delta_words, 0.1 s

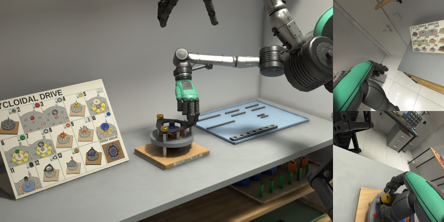R 85 640 1712, -2 100 0, 23 0 -97, 29, tips 15 25 124, 24 68 125, 6 69 125, -10 40 66, -21 38 58. L 52 207 1199, 0 100 -1, 100 0 3, 96, tips 15 12 123, 21 -106 124, 4 -106 125, -13 -107 122, -28 -104 102. Base. Camera 1572, 0 34 94, 100 0 0

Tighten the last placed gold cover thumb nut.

R near 1 tipaway 1 ccw 18 close 1t500500500i500500500m500499500r500500501l500500501 L right 0 tipaway 0 B500500500
